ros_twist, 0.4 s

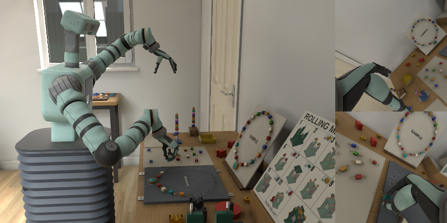R 451 -173 50, -9 18 -98, 91 -39 -15, 4, tips 13 27 104, 14 49 105, 6 37 54. L 457 135 392, 0 0 -100, -100 0 0, 81, tips 13 10 103, 18 -89 104, 3 -90 105. Base. Camera 352 -1386 567, 7 97 -24, 100 -8 -1

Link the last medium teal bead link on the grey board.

right_twist: {linear: {x: -0.028, y: -0.104, z: -0.016}, angular: {x: 0.09, y: 0.03, z: -1.11}}
right_gripper: {position: 0.000}
right_thumb: {thumb_x: 0.000, thumb_y: 0.006, thumb_z: -0.003}
right_index: {index_x: 0.000, index_y: -0.004, index_z: -0.001}
right_middle: {middle_x: 0.000, middle_y: 0.000, middle_z: 0.000}
left_twist: {linear: {x: 0.001, y: -0.001, z: 0.000}, angular: {x: 0.00, y: 0.00, z: 0.00}}
left_gripper: {position: 0.081}
left_thumb: {thumb_x: 0.000, thumb_y: 0.000, thumb_z: 0.000}
left_index: {index_x: 0.000, index_y: 0.000, index_z: 0.000}
left_middle: {middle_x: 0.000, middle_y: 0.000, middle_z: 0.000}
cmd_vel: {linear: {x: 0.000, y: 0.000}, angular: {z: 0.000}}
